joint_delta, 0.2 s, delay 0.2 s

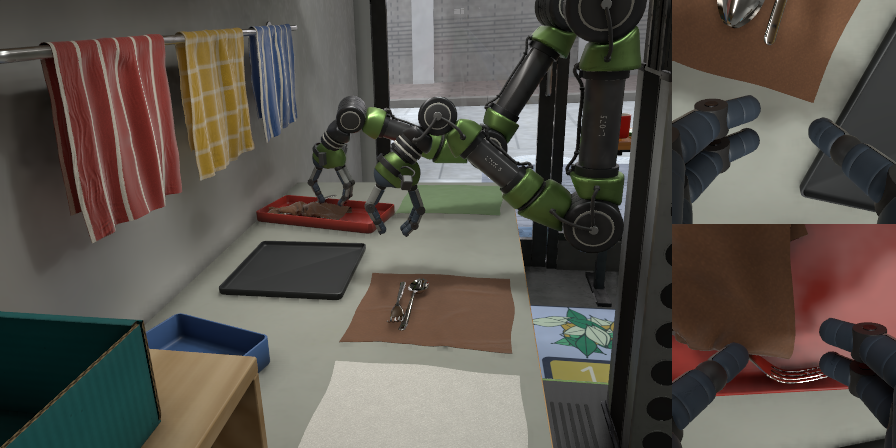R joints -13 25 90 -16 -77 -156, 663 -108 67, 0 0 -100, -98 21 0, 44, tips 0 -31 145, 12 30 147, -12 30 146. L joints -5 -7 138 -14 -88 -164, 450 225 112, 9 0 -100, 96 28 8, 30, tips 0 24 145, 12 -23 146, -12 -23 147. Torso joints 549. Base. Camera 284 1332 515, 24 -91 -33, -97 -23 -6

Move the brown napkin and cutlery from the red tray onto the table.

R506502441499555512492t500503501i500497501m500498501 L500500500500500500499t500500500i500500500m500500500 B500500500
